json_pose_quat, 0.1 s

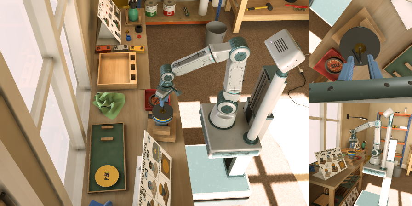R 422 4 250, 3 1 -100, 67 74 3, 28. Base. Camera 578 1077 1530, -6 -64 -77, -100 7 2
{"arm": {"position": [0.422, 0.004, 0.250], "rotation": [0.012, 0.358, 0.934, 0.010], "gripper": 0.028}, "base": [0.000, 0.000, 0.000]}

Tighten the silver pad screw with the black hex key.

{"arm": {"position": [0.421, 0.004, 0.250], "rotation": [0.013, 0.220, 0.975, 0.007], "gripper": 0.026}}
